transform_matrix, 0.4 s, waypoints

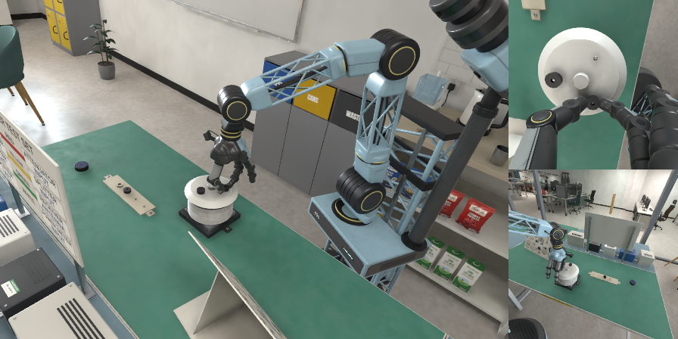R 563 -77 150, 1 0 -100, -91 -42 0, 18, tips 0 -22 176, 30 97 176, 0 19 177, -30 94 177. Base. Camera 904 725 826, -39 -72 -57, -91 40 12
matrix: 0.418 -0.909 0.007 0.563 -0.909 -0.418 -0.004 -0.077 0.006 -0.005 -1.000 0.150; gripper: 0.018; thumb: 0.000 -0.022 0.176; index: 0.030 0.097 0.176; middle: 0.000 0.019 0.177; ring: -0.030 0.094 0.177
base: 0.000 0.000 0.000

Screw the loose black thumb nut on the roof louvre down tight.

matrix: 0.305 -0.952 0.008 0.562 -0.952 -0.305 -0.001 -0.077 0.004 -0.007 -1.000 0.150; gripper: 0.004; thumb: 0.000 -0.015 0.174; index: 0.030 0.096 0.176; middle: 0.000 0.009 0.174
